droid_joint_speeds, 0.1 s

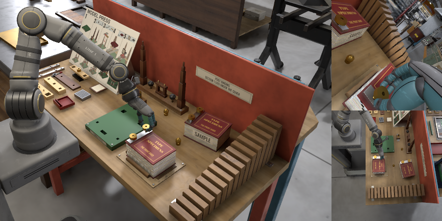R joints -48 32 -81 127 -2 25 59, 373 -237 992, 0 -3 -100, 13 -99 3, 19, tips 13 24 104, 18 56 105, 3 56 104. Torso joints 594. Base. Camera -235 -948 1765, 56 57 -60, 72 -69 3

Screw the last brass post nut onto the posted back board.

[-0.04, -0.02, -0.04, -0.01, -0.01, 0.03, -0.01, 0.94, 0.000, 0.000, 0.000, 0.000, 0.000, 0.000, 0.000, 0.000, 0.000, 0.000, 0.000, 0.000, 0.00]
